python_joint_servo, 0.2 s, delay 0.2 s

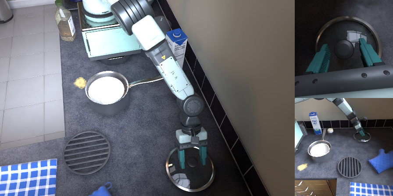R joints -9 72 20 71 -86 27 -89, 676 170 53, 56 -4 -83, -7 -100 0, 64. Camera 975 -74 884, -58 15 -80, 24 97 1
arm.servo_j([-0.163, 1.264, 0.357, 1.233, -1.506, 0.469, -1.556])
arm.gripper.move(0.064)

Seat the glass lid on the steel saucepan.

arm.servo_j([-0.163, 1.264, 0.357, 1.233, -1.505, 0.470, -1.558])
arm.gripper.move(0.024)
